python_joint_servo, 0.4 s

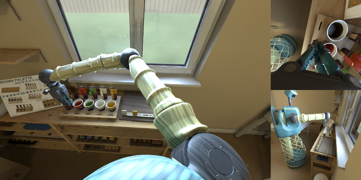R joints 97 18 77 84 98 80 14, 811 55 168, -1 -1 -100, 77 -64 0, 4. Torso joints 665. Base. Head -37 42. Camera 117 -50 740, 60 -44 -67, -60 -80 0
arm.servo_j([1.686, 0.322, 1.336, 1.465, 1.706, 1.394, 0.245])
arm.gripper.move(0.004)
torso.move(0.665)
base.move(0.000, 0.000, 0.000)
head.move(-0.639, 0.732)

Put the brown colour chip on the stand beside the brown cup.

arm.servo_j([1.632, 0.188, 1.324, 1.264, 1.694, 1.365, 0.176])
arm.gripper.move(0.000)
